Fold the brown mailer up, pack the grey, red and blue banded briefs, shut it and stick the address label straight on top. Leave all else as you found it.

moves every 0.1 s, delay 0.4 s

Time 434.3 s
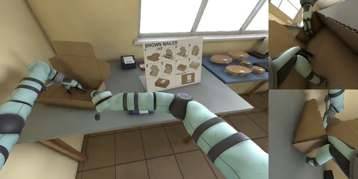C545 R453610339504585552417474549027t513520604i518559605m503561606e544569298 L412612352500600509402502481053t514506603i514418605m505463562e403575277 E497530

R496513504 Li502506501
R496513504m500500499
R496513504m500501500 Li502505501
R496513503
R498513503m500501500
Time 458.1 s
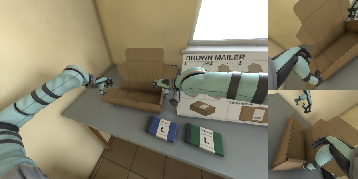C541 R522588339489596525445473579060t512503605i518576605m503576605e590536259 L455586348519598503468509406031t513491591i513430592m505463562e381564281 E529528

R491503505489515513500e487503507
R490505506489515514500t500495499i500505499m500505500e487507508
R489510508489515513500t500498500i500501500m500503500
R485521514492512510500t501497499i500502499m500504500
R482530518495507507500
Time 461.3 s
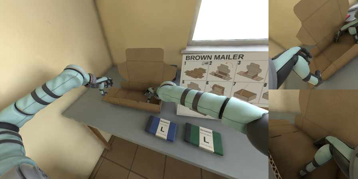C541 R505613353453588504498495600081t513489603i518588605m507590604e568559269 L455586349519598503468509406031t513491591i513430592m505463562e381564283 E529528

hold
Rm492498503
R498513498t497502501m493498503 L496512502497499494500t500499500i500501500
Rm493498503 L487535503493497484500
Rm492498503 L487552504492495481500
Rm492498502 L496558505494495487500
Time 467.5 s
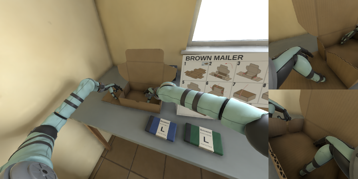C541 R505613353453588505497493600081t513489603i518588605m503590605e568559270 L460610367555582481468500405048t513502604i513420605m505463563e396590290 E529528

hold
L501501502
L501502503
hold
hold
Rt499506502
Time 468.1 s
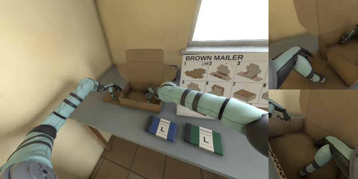C541 R505613353453588504497494600081t513489603i518588605m503590605e568559270 L459610367554582481468500405049t513502604i513419605m505463563e395590290 E529528

hold
hold
Rm492491502 L494497504505508503500t500498497i500502497e503501503
L487494506509517506500t500495501i500505501e505498507
L485493506510520507500t501481500i501518500m500500498e505494509
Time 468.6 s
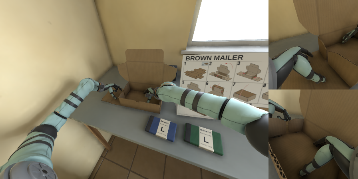C541 R505613353453588505497493600081t513489603i518588605m503590605e568559270 L459611368554582481468500405049t513502604i513419605m505463563e396590290 E529528

L485493506510520508500t500499497i500503494m500501500e505492510
L485494506510520508500t500502493m500500501e505492511
L485494506511521508500t499506493i499494493m500500501e506492512
L485496506511522508500t499500493i499500494
Rt498505501 L485499507512523508500t500495497i500503499
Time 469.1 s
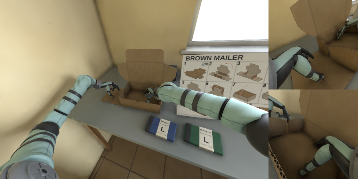C541 R505613354453588505497493600081t513490603i518588605m503590605e568559270 L452608370540590481443508419031t513491604i514432604m505463562e398588294 E529528

L486503508513524508500t501486498i501513498m500500498
L487506508513524508500t500497496i500503496m500500499
L488508508512524508500t500498499i500501499
L490509507511522507500t501492498i501507498m500500498
L494506505507514504500t500501497i500498498m500500501
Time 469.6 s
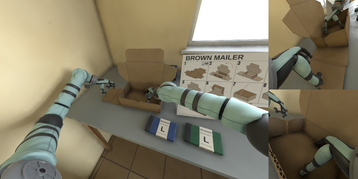C541 R505613353453588505497493600081t513489603i518588605m503590605e568559270 L443607373519598490413513453031t513490596i513431596m505463562e402584300 E529528

hold
hold
Rt498506502
Rt498506501m492492503
L501500501500500500500t500501500
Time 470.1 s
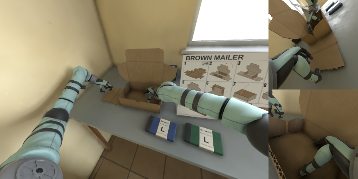C541 R505613353453588505497493600081t513489603i518588605m503590605e568559270 L438611376509600501402509484024t513486592i514435592m505463561e406582304 E529528

Rt498506501 L501502501
L502509501
Rt498507501m492491502 L502514501500499501500
L502514500
Rt497505500 L502512500
L502507501
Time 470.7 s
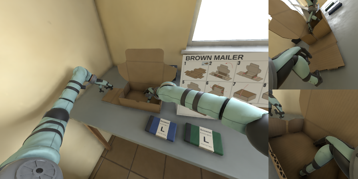C541 R505613353453588505497493600081t513489603i518588605m503590605e568559270 L438611376509600502402509484030t513490591i513431591m505463562e407582304 E529528

L502502501
L504501500
L507501499
Rt496504500 L507501499
Rm492490502 L506501499
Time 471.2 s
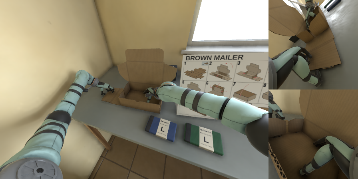C541 R505613353453588505497493600081t514491603i518588605m503590605e568559270 L439617376508600502402508483030t513490591i513431591m505463562e407585303 E529528

L506501499
Lt502498500
Rt496504501 Lt503497500
Lt504497499
L503502501t504496499
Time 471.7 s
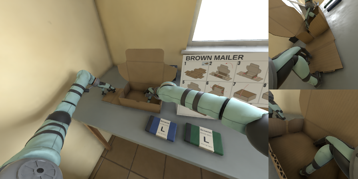C541 R505613353453588505498493600081t514491602i518588605m503590605e568559270 L441617375508600502402508483032t511491591i513431591m505463562e407586303 E529528

Rm493491502 L502501501500500499500
Rt495504500 L502499501500500498500t505496499
L502497501500500497500
L502495501500499497500t504496498
L503492500500499495500
L504489499501500493500
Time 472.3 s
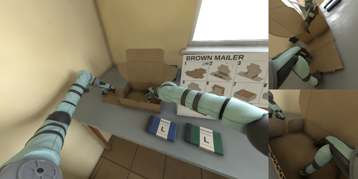C541 R506613353453588505498493600081t513490603i518588605m503589605e569559270 L441616375508600502402509484031t511491591i513431591m505463562e408586303 E529528

L504488499501500492500
L505488499501499491500
L506488499501499491500
L506489499501500492500
L507490499501500492500
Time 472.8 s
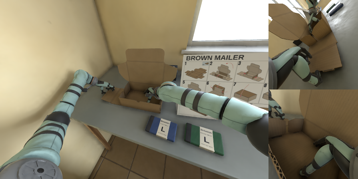C541 R506613353453588505498494600081t513490602i518588605m503590605e569559270 L441612375518598504403518484030t512489591i513431591m505463562e407586302 E529528

L508490498501500492500
L508490498501500493500
L509491498500500493500t504499499
L507495499500499495500t503500500
Lt503501500
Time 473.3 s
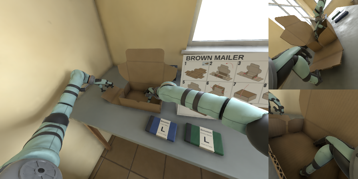C541 R506613353453588505498494600081t513491602i518588605m503590605e569559270 L443605374532594506407533485029t513488590i513431591m505463562e406587301 E529528

Lt502502500
Rt494504501m493490503 Lt501502500
Rt494504500
Lt499501500
Lt499501500
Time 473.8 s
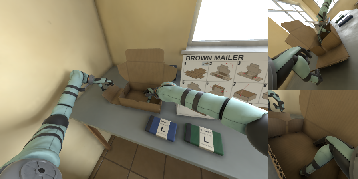C541 R505613353453588505498494600081t513491602i518588605m503590605e568559270 L445602373539592507410540485028t515488590i513431591m505463562e405588300 E529528

Lt499501500
Lt499501500
L499503502499500502500t499500500
Rm494490502 L495509504498500506500t499500500
L491512505498501509500t499500499
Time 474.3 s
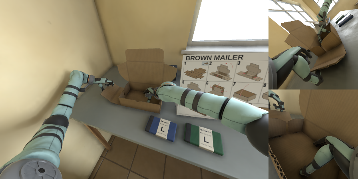C541 R505613353453588505498493600081t513491602i518588605m503590605e568559270 L445602373540591507410540485030t515490591i513431591m505463562e405588300 E529528

L489512506498501509500t499500499
Rt493504500 L489512506499500508500t499499500i500501500
R500514498 L492513505
L496515503500500502500t500498500i500502500
L501515502t500499500i500501500
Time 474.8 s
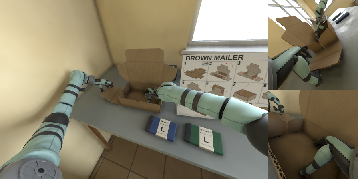C541 R505613353453588505498494600081t513491602i518588605m504590605e568559270 L442606374531595505406532485030t513490591i513431591m505463562e405586301 E529528

Rm493490503 L507511500i500501500
L514505497
L515495495500499498500t500498500i500501500
L511482496500500495500t501495499i501505499m500500499
L508474497500500493500t501491499i501508498m500500497
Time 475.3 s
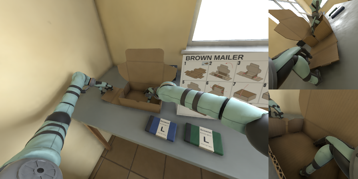C541 R505613353453588505498494600081t513491602i518588605m504590605e568559270 L439614376526596504405526485028t513489591i513433591m505463562e407586302 E529528

L509471498501500494500t501500500i500500501m500500501
L512472497501500496500i499497501m500500501
Rm493490502 L515474496500500497500t500504500e501498502
L518475495500500497500t500502500
L520477494
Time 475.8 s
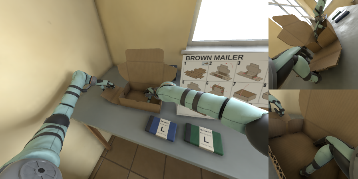C541 R505613354453588505498493600081t513491602i518588605m504590605e568559270 L446606373533594505407533484020t513483590i514439590m505463561e406588301 E529528

Rt493505500 L521478493t501500500
L523480493499500499500
L525483493
L527487492
L528490491t500498500
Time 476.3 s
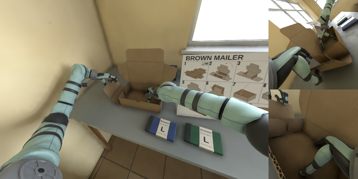C541 R505613354453588505498494600081t513491602i518588605m504590605e568559270 L456590370536593507408537485027t513488591i513435592m505463562e405585301 E529528

Rt492504500 L529492490500500500500
L529494489500501501500i500502500
L528497488499501502500t500496499i501504499m500500499
L527503488499500502500t500496499m500500498
L526510490t500496499i500503499
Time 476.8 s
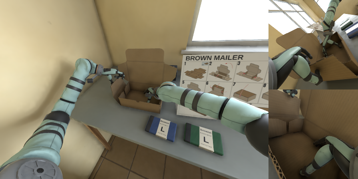C541 R505613354453588505498494600081t513491602i518588605m504590605e568559270 L469584366537593506409537484026t513488591i513435592m505463562e406585303 E529528

L524517493t501497500i500502500m500500498e512516499
L520522495t501497500i500502500e512519496
L515527496t501496500i500503500e509519494
L510530498t501495499i501504499m500500499e507519492
Rt493504500 L505526499t501495499i501505499e505516492
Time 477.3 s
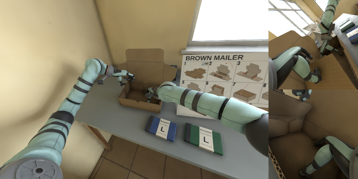C541 R505613354453588505498494600081t513491602i518588605m503590605e568559270 L484585359534594506407535485021t513484590i514439590m505463560e410586305 E529528

Rt493504500 L502514501t501494499i501505499
Lt501495499i500505499m500500499
Lt500502502i499497502m500500504
Lt500505502m500500504
hold
